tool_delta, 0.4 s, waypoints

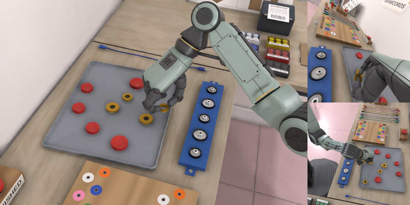R 59 643 653, 0 100 1, -84 0 -53, 11, tips 23 34 129, 24 76 131, 8 53 79, -13 49 71. Camera 681, 4 69 72, 100 -5 0

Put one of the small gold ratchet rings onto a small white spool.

R589503497500501504489t500504498i501494497m500501498r500502497
